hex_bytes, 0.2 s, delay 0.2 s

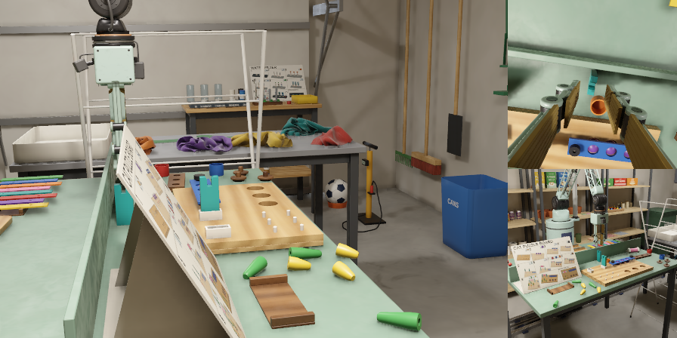R -301 237 1315, 0 100 0, -19 0 98, 44. Base. Camera 396, 0 20 98, 100 2 0

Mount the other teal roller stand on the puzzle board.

80480A84C7FF7FD839D6F800800800
